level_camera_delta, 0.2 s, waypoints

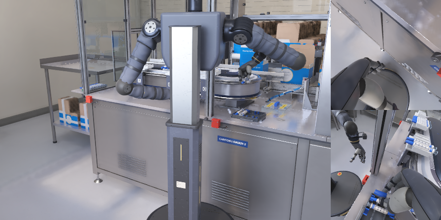R 462 394 1926, -12 93 -34, -82 10 57, 1, tips 15 36 124, 16 58 125, 7 45 63, -10 42 56, -22 42 51. L 134 651 1860, 61 72 -32, 37 -62 -69, 96, tips 15 12 123, 21 -106 124, 4 -106 125, -13 -107 122, -28 -104 102. Base. Camera 1416, 0 28 96, 100 2 0

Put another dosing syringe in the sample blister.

R516604477498500497499t501510497i501490497m500499501r499500501l501500500 L499500500501500499500 B500500500
